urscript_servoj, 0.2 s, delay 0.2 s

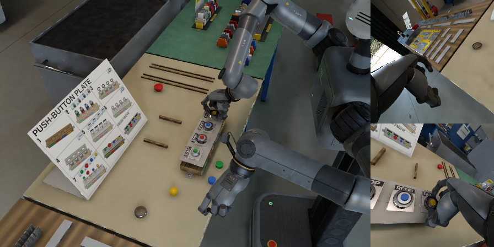R joints 114 43 -105 109 -102 82 -54, 484 -40 65, 2 1 -100, 78 -62 1, 19, tips 16 22 107, 26 71 109, 6 44 70, -13 41 62. L joints 123 121 -117 123 -114 84 -102, 440 428 150, 0 1 -100, -58 -82 -1, 29, tips 17 -15 108, 27 -77 109, 6 -44 75, -13 -40 67. Torso joints 616. Base. Camera 455 949 991, 10 -70 -71, -99 -14 0
servoj([1.9842, 0.7526, -1.8378, 1.8939, -1.7754, 1.4240, -0.9353]) # right
rq_move(205) # right
set_thumb([0.016, 0.022, 0.107]) # right
set_index([0.026, 0.071, 0.109]) # right
set_middle([0.006, 0.044, 0.070]) # right
set_ring([-0.013, 0.041, 0.062]) # right
servoj([2.1422, 2.1167, -2.0338, 2.1507, -1.9875, 1.4693, -1.7788]) # left
rq_move(179) # left
set_thumb([0.017, -0.015, 0.108]) # left
set_index([0.027, -0.077, 0.109]) # left
set_middle([0.006, -0.044, 0.075]) # left
set_ring([-0.013, -0.040, 0.067]) # left
set_torso([0.616])
set_base([0.000, 0.000, 0.0000])

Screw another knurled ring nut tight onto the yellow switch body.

servoj([1.8850, 0.5425, -1.8167, 1.4889, -1.3827, 1.7573, -0.3686]) # right
rq_move(245) # right
set_thumb([0.018, 0.030, 0.105]) # right
set_index([0.025, 0.061, 0.106]) # right
set_middle([0.006, 0.044, 0.066]) # right
set_ring([-0.013, 0.041, 0.059]) # right
servoj([2.1416, 2.1190, -2.0342, 2.1532, -1.9885, 1.4685, -1.7780]) # left
set_index([0.026, -0.077, 0.109]) # left
set_ring([-0.013, -0.041, 0.066]) # left
set_base([0.000, 0.000, 0.0001])
